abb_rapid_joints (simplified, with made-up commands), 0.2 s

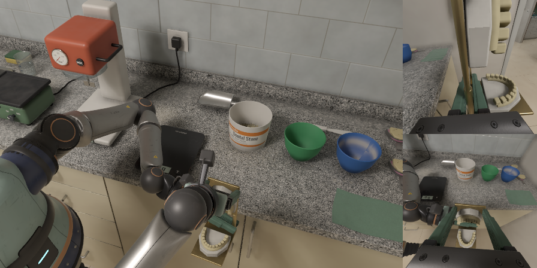R joints 90 -6 -59 62 -89 70 -20, 486 214 213, 6 77 -64, 100 -8 0, 61. L joints 45 66 -61 133 0 -60 -103, 517 230 66, 95 -8 -31, -8 -100 1, 10. Torso joints 281. Camera 602 -279 829, -23 71 -67, 95 31 0
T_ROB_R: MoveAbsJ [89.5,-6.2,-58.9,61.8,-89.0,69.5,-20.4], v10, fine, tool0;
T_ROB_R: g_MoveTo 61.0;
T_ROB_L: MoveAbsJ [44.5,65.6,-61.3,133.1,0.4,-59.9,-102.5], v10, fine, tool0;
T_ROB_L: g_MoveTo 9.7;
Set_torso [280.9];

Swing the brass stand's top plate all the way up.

T_ROB_R: MoveAbsJ [91.4,-10.2,-59.4,55.9,-89.1,69.5,-21.4], v150, fine, tool0;
T_ROB_L: MoveAbsJ [44.7,65.8,-61.1,133.3,0.7,-59.9,-102.5], v20, fine, tool0;
T_ROB_L: g_MoveTo 0.0;
